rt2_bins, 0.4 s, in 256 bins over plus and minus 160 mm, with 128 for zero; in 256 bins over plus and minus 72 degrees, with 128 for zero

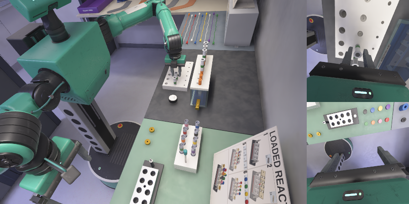R 381 -479 321, 0 0 -100, 0 -100 0, 110. L 483 248 74, 0 0 -100, 100 0 0, 31. Base. Camera 680 -546 748, -30 61 -74, 95 28 -15

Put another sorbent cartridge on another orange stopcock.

0 128 128 128 128 128 128 0 128 128 128 128 128 128 255 128 128 128
